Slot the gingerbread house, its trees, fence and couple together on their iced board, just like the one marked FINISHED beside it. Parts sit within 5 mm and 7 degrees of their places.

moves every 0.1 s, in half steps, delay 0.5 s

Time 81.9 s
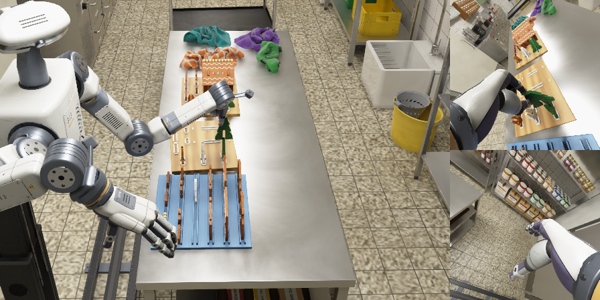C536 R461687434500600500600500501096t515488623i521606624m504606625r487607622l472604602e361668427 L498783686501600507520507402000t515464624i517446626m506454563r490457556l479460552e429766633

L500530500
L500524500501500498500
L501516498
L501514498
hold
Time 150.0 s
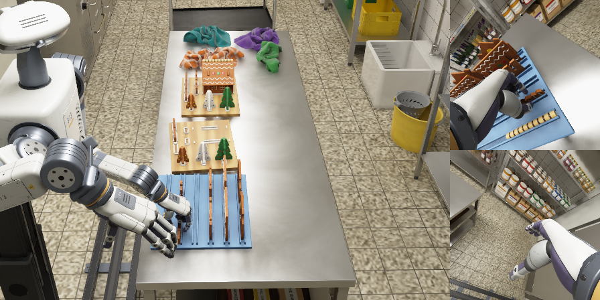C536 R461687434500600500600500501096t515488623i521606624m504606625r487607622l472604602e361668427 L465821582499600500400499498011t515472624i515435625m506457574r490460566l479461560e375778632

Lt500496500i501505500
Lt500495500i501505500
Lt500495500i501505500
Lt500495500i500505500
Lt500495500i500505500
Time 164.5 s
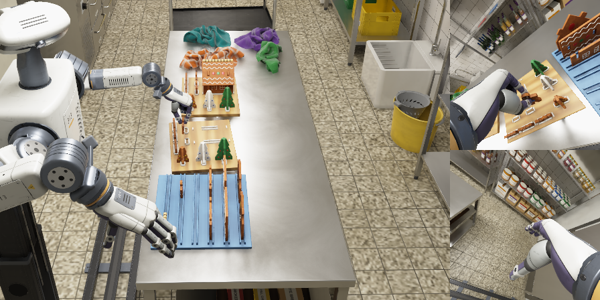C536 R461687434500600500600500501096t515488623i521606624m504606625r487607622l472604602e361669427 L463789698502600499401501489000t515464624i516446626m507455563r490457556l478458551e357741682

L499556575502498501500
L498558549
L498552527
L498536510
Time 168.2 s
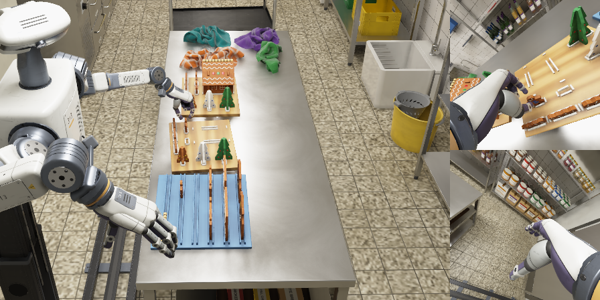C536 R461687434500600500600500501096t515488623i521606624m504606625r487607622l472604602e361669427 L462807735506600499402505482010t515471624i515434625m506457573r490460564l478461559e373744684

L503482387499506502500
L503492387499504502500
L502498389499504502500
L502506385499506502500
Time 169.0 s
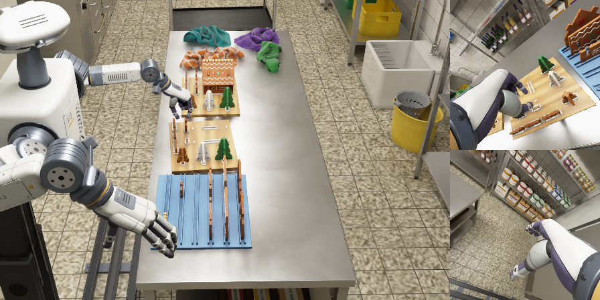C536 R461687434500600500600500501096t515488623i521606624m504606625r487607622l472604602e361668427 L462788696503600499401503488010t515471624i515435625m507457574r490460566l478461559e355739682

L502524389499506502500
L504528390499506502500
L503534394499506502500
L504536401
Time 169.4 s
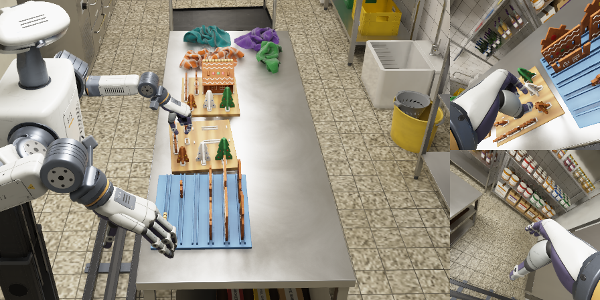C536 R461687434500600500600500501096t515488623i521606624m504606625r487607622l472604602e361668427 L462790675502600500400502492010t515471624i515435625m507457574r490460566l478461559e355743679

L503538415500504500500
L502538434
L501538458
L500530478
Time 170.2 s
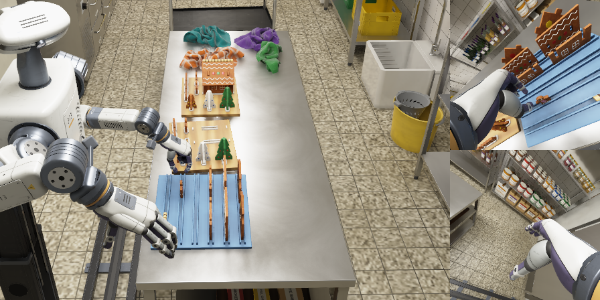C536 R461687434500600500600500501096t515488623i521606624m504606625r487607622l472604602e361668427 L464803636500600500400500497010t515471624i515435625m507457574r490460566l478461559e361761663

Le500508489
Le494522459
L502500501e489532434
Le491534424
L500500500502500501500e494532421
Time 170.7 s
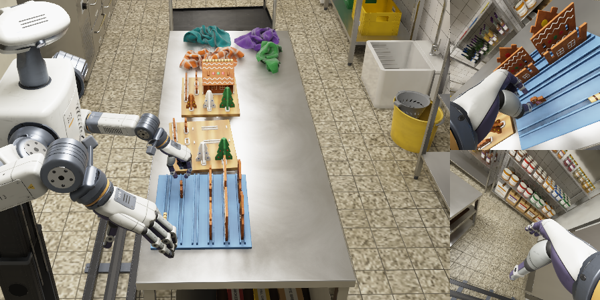C536 R461687434500600500600500501096t515488623i521606624m504606625r487607622l472604602e361668427 L464806634500600500400500497010t515471624i515435625m507457574r490460566l478461559e361763660

Le500530418
Le502526417
Le504520429
hold
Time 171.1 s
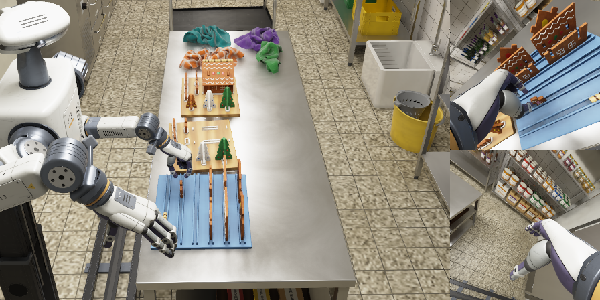C536 R461687434500600500600500501096t515488623i521606624m504606625r487607622l472604602e361668427 L464806634500600499400500497010t515471624i515435625m507457574r490460566l478461559e359767653

hold
hold
L500512500e496496516
L500524500e494492528
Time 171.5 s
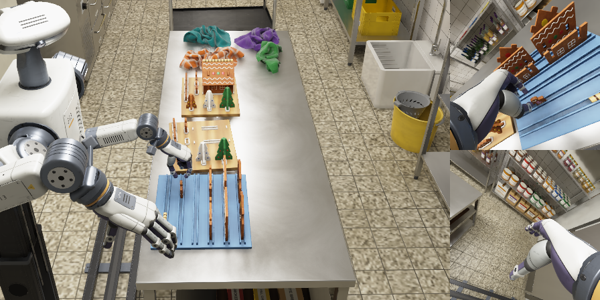C536 R461687434500600500600500501096t515488623i521606624m504606625r487607622l472604602e361669427 L464806634500600500400500497010t515471624i515435625m507457574r490460566l478461559e359773636

L500532500e494492521
L500532500e495496507
L498530499e496498499
L498524499e498500495
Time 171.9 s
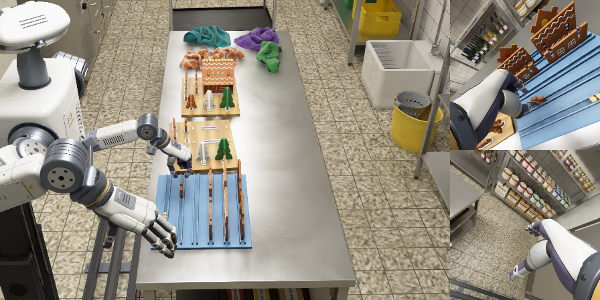C536 R461687434500600500600500501096t515488623i521606624m504606625r487607622l472604602e361668427 L464806634500600500400500497010t515471624i515435625m507457574r490460566l478461559e359774632

L500520500e500500496
L500516500499500502500e501500498
L500510500e501500498
hold
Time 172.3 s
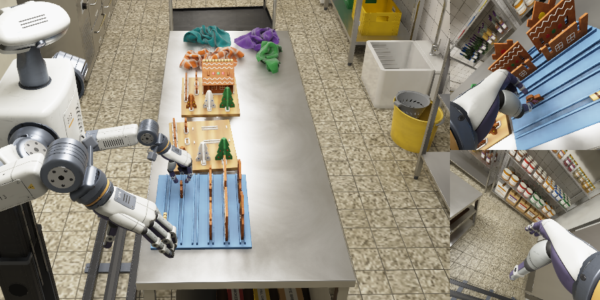C536 R461687434500600500600500501096t515488623i521606624m504606625r487607622l472604602e361668427 L464813634500600500400500498010t515471624i515435625m507457574r490460566l478461559e358773635

hold
hold
Lt500496500i500505500
hold
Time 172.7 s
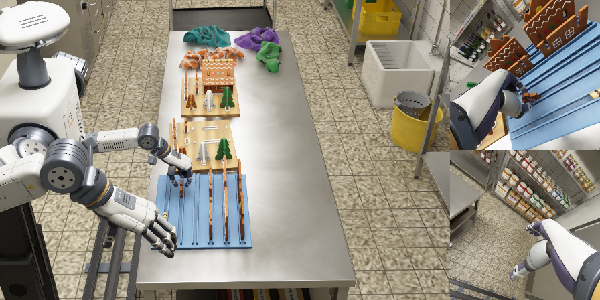C536 R461687434500600500600500501096t515488623i521606624m504606625r487607622l472604602e361668427 L464817634499600500400499497010t515471624i515435625m507457574r490460566l478461559e358773635

Lt500496500i500505500
Lt500496500i501505500
Lt500496500i501505500
Lt500496500i501506500
Lt499496500i500506500
Lt500499499i500502499
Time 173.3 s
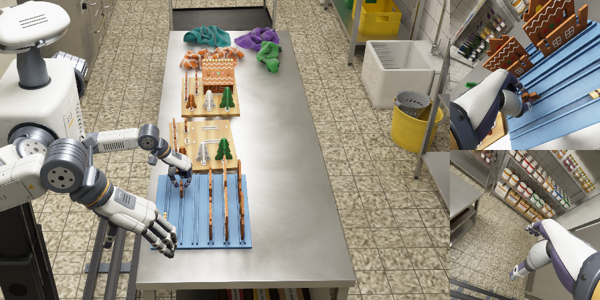C536 R461687434500600500600500501096t515488623i521606624m504606625r487607622l472604602e361668427 L464817634499600500400499497006t515469624i515438626m507457574r490460566l478461559e358773634

Lt501495498i501506497m500500499r500500499l501500499
Lt501490496i502510495m500500497r500500497l501500497
L500490500t501488496i502510495
L500472500t501488497i502511496m500500497r500500497
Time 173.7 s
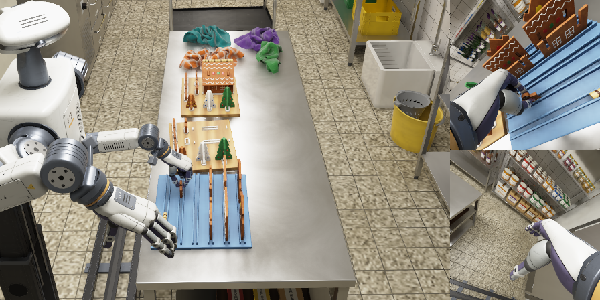C536 R461687434500600500600500501096t515488623i521606624m504606625r487607622l472604602e361668427 L464817634499600500400499497000t515465624i516443626m507457574r490460566l478461559e358773634

L501454513m500500497r500500497l501500498
L500444534m500500497l501499498
L501440563500498500500m500500497r500500497l500499498
L501442586499498497500m500500497r500499497l500500498
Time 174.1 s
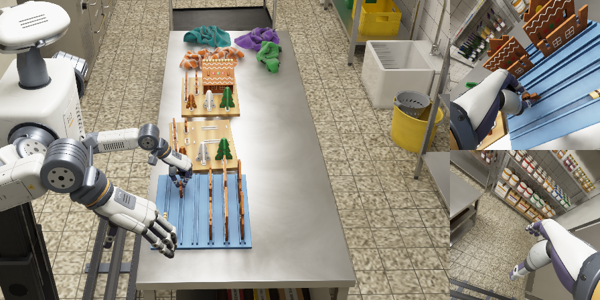C536 R461687434500600500600500501096t515488623i521606624m504606625r487607622l472604602e361668427 L464817634499600500400499497000t515464624i516445626m507457573r490460565l479461558e358773634

L501450601499496497500
L500456610i502512495m500500497r500499498l500499498
L500462610500496500500e511478556
L502468610500494500500
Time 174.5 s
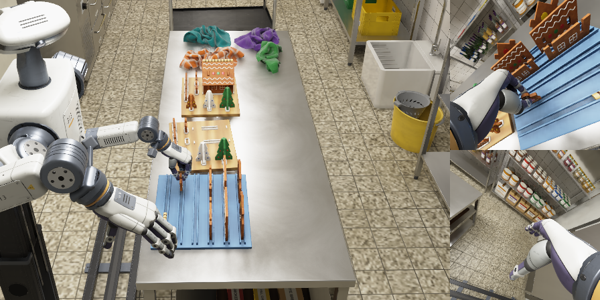C536 R461687434500600500600500501096t515488623i521606624m504606625r487607622l472604602e361668427 L464808637499600500400499497000t515463624i516445626m507457569r490460561l479460555e359772638

L503474613501494498500m500499498r500499499l500499499
L502480617501496498500
L500490616501496498500
L501498618501494498500m500499499r499499499
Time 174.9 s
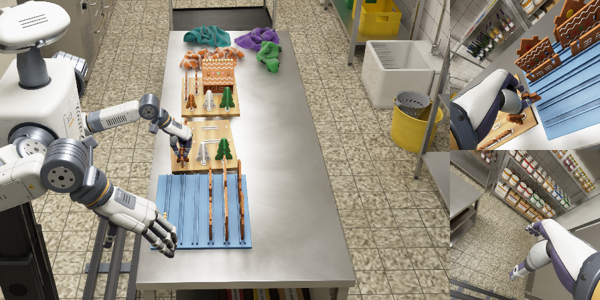C536 R461687434500600500600500501096t515488623i521606624m504606625r487607622l472604602e361668427 L464796660501600499400501495000t515463624i517445626m507457565r490459558l479459552e360767654

L501512612
L502526610503496499500
L502544595503496499500
L500560573500496500500
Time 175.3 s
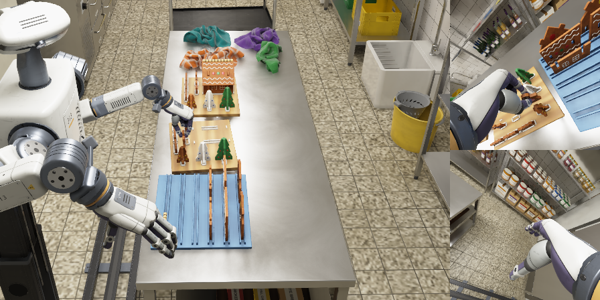C536 R461687434500600500600500501096t515488623i521606624m504606625r487607622l472604602e361669427 L464792680501600499400501492000t515463624i517445625m507456563r490459557l478458551e362763662

L499564542500496500500
L500558522
L500540506
L500518500
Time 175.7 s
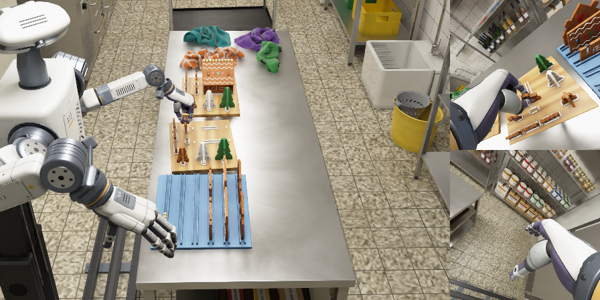C536 R461687434500600500600500501096t515488623i521606624m504606625r487607622l472604602e361669427 L464794705502600499401502489000t515463624i517445625m507455562r490458556l478458551e366758670

hold
L500500500
hold
L500506500499498504500
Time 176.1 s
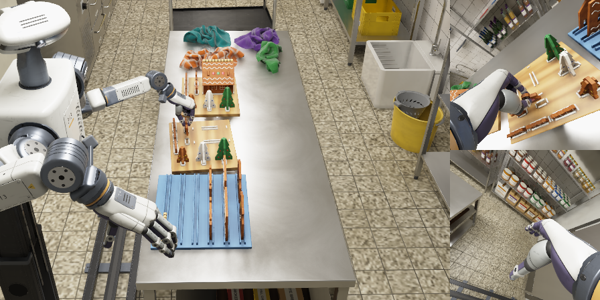C536 R461687434500600500600500501096t515488623i521606624m504606625r487607622l472604602e361669427 L464806716503600499401502486000t515463624i517445625m507455562r490458556l478458551e371758671

L503514499500496511500
L503520499500496511500
L503522499
L500520500
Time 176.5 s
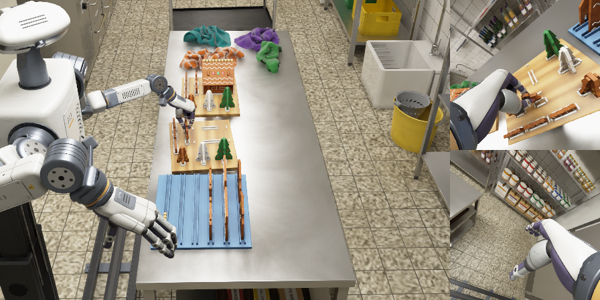C536 R461687434500600500600500501096t515488623i521606624m504606625r487607622l472604602e361669427 L464808716503600500401503486000t515463624i517445625m507455562r490458556l478458551e371759670

L500518500
L500516500
L500514500t502489496i501511496r500499500
L500508500
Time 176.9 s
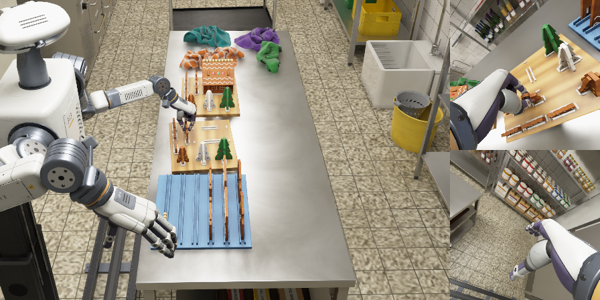C536 R461687434500600500600500501096t515488623i521606624m504606625r487607622l472604602e361669427 L465812716497600499401497484000t515463624i517445625m507455562r490458556l478458551e373759671

L500504500
hold
hold
Lt501495498i501506498
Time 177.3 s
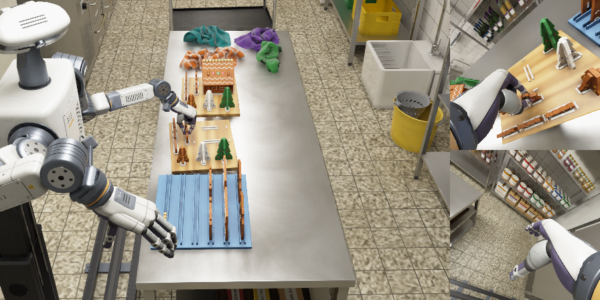C536 R461687434500600500600500501096t515488623i521606624m504606625r487607622l472604602e361669427 L465815716497600499401497484000t515463624i517445625m507455562r490458556l478458551e374760670

Lt500500501i500501500
Lt500502500i500498500
Lt500504500i499496500
Lt500508499i499491499m500500502r500501502l500501501
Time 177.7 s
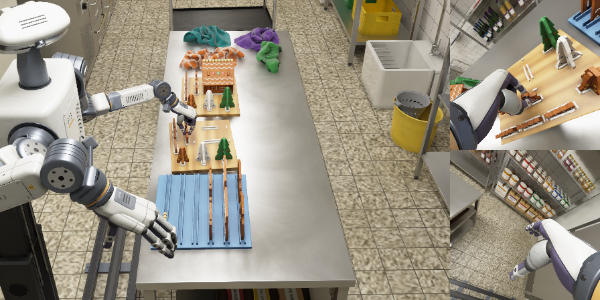C536 R461687434500600500600500501096t515488623i521606624m504606625r487607622l472604602e361669427 L465816716497600499401497484000t515463624i516445626m507455562r490457556l478458551e374760670

Li499491500m500503504r500500504l500500503
Lt500504500i499495500m500501505r500501504l500501504
Lm499501508r500503504
L500488500r500502504l501502504
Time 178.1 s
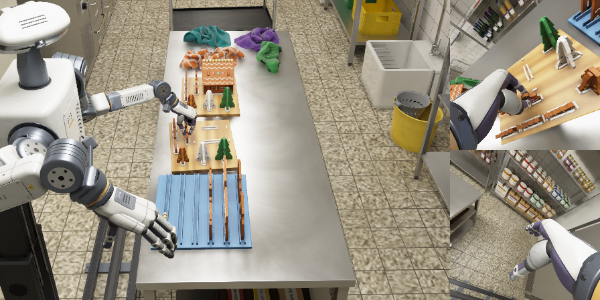C536 R461687434500600500600500501096t515488623i521606624m504606625r487607622l472604602e361669427 L465816716497600499401497484001t515465624i516443626m507455562r490457556l478458551e374760670

L502466501m500500505r500502504
L503438499r500500502l501501503e494490510
L504418495m500500502r500500502
L510418474
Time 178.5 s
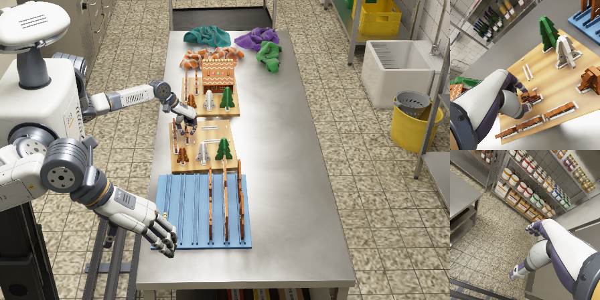C536 R461687434500600500600500501096t515488623i521606624m504606625r487607622l472604602e361669427 L465816716497600499401497484011t515472624i515435625m507457567r490458560l478459555e374760670

L521436440500502500500l500500501
L529458408500504500500
L532476396500506500500
L536488392499506497500
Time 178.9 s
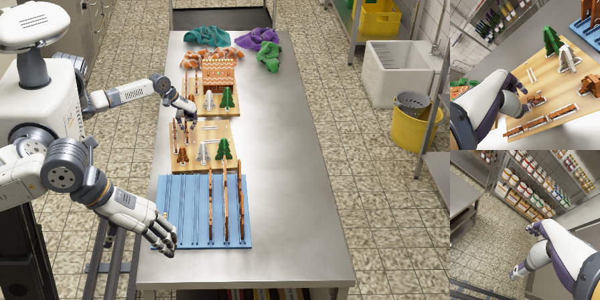C536 R461687434500600500600500501096t515488623i521606624m504606625r487607622l472604602e361669427 L465807715497600499401497484011t515472624i515435625m507457573r490460564l479461558e373759671

L535496393499506497500
L533500393498506499500
L533502395498506499500e524528466
L534506391501506498500
